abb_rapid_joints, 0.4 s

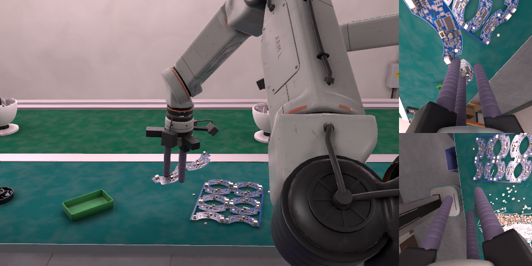R joints 118 -7 57 62 133 83 -105, 592 203 217, -24 32 -92, 79 61 0, 50. L joints 130 -1 -28 87 40 -53 -76, 647 456 109, 4 9 -100, -82 -57 -8, 34. Torso joints 664. Camera -307 362 616, 92 3 -38, 3 -100 -1
T_ROB_R: MoveAbsJ [118.1,-6.6,56.5,61.5,133.0,83.4,-104.6], vmax, fine, tool0;
T_ROB_R: g_MoveTo 49.8;
T_ROB_L: MoveAbsJ [130.4,-1.0,-28.4,87.4,39.5,-53.2,-76.5], vmax, fine, tool0;
T_ROB_L: g_MoveTo 33.5;
Set_torso [664.3];

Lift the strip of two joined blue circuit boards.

T_ROB_R: MoveAbsJ [115.3,-5.9,57.4,63.2,138.9,73.9,-88.3], vmax, fine, tool0;
T_ROB_L: MoveAbsJ [139.2,-3.1,-22.8,101.3,34.6,-45.1,-92.1], vmax, fine, tool0;
T_ROB_L: g_MoveTo 24.0;
